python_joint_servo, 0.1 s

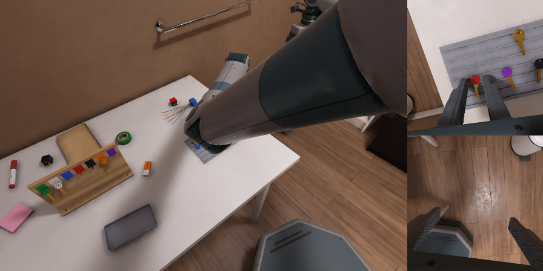R joints 42 14 -29 72 29 -104 23, 689 -210 163, 0 0 -100, 0 -100 0, 128. L joints 36 18 -53 74 39 -86 49, 601 139 34, 0 -1 -100, -15 99 -1, 29. Torso joints 930. Base. Camera 46 458 655, 64 -20 -74, -37 -93 -6
right.servo_j([0.727, 0.236, -0.508, 1.253, 0.511, -1.816, 0.398])
right.gripper.move(0.128)
left.servo_j([0.631, 0.308, -0.931, 1.294, 0.674, -1.507, 0.861])
left.gripper.move(0.029)
torso.move(0.930)
base.move(0.000, 0.000, 0.000)

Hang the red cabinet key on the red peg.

left.servo_j([0.624, 0.296, -0.933, 1.254, 0.664, -1.475, 0.852])
